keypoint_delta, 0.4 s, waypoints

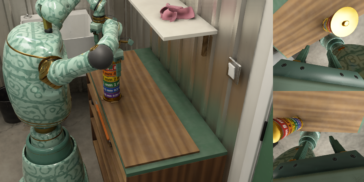R -107 791 1393, 1 100 0, 52 -1 -85, 71. L -197 776 1676, 0 100 -1, -47 -1 -88, 60. Base. Camera 1076, 0 55 84, 100 0 0

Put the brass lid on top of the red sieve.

done
